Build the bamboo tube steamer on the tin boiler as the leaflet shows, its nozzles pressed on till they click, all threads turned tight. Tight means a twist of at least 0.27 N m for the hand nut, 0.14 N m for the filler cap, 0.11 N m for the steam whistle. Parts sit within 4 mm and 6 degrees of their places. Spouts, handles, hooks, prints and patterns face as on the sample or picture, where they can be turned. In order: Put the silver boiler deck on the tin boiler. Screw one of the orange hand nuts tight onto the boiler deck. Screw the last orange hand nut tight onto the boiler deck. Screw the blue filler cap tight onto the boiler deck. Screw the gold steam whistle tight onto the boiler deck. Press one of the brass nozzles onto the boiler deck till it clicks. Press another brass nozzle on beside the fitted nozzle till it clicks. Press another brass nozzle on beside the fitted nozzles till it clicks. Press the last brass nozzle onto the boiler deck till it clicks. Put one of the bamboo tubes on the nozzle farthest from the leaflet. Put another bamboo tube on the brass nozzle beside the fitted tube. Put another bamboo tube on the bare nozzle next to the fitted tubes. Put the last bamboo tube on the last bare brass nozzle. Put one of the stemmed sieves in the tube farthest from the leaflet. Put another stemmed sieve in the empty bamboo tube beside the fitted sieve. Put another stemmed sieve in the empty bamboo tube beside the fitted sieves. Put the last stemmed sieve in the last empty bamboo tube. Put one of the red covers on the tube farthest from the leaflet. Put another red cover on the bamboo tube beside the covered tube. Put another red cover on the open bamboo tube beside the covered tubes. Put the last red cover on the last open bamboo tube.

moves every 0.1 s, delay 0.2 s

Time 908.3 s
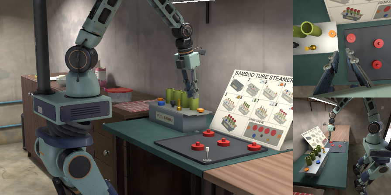C510 R549579713517597516566501425023e480455665

R503511446
R503512446
R503511447
R503511447
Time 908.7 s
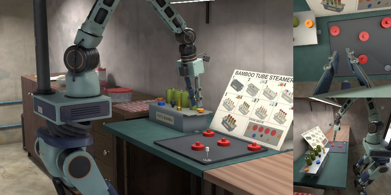C510 R550584688517597516566501425023e479456654

R503511446
R503511445
R503510446
R502511447e499512469
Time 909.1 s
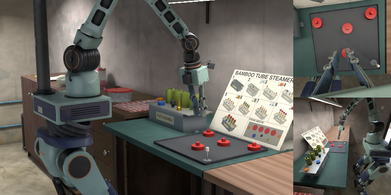C510 R552589664517597516566501425023e479458642

R503511447
R503511447
R503515451
R502519459
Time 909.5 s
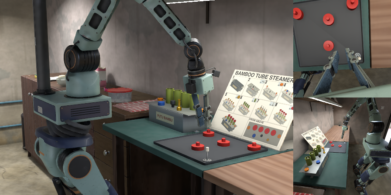C510 R553594641517597516566501425023e478463629

R501519475
R501516488
R500510497
hold
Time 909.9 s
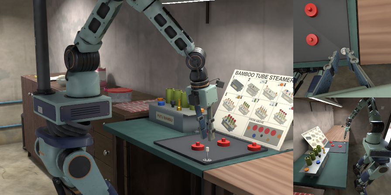C510 R554602626517597516566501425023e479470618

hold
hold
R500507500
R500513500
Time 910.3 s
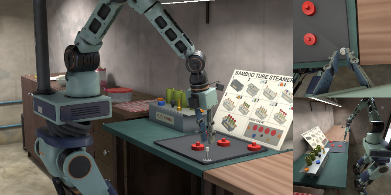C510 R554604625517597515566500425023e481472618

R501514500
R501510500
R500506500
hold
